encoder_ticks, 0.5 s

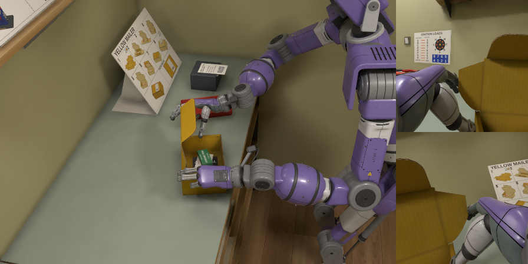R joints 71 33 -79 99 -18 -53 133, 605 -23 920, 54 56 -63, 84 -45 32, 96, tips 13 -12 123, 23 106 124, 7 106 126, -10 40 65. L joints 20 16 8 110 30 -33 27, 559 246 929, 63 -44 -64, -77 -44 -46, 69, tips 15 -4 125, 24 -89 126, 6 -89 126, -10 -40 66. Torso joints 462. Base. Camera 419 1296 1921, 9 -79 -61, -100 -8 -4
2856,2428,1153,3172,1844,1444,3565,96,13,-12,123,23,106,124,7,106,126,-10,40,65,2280,2225,2137,3296,2385,1670,2353,69,15,-4,125,24,-89,126,6,-89,126,-10,-40,66,462,0,0,2048

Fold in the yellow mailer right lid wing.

2856,2428,1153,3172,1843,1444,3566,96,14,-12,123,23,106,125,7,106,126,-10,40,66,2262,2177,2133,3343,2307,1645,2401,70,15,-4,125,24,-90,125,6,-89,126,-10,-40,66,462,0,0,2048
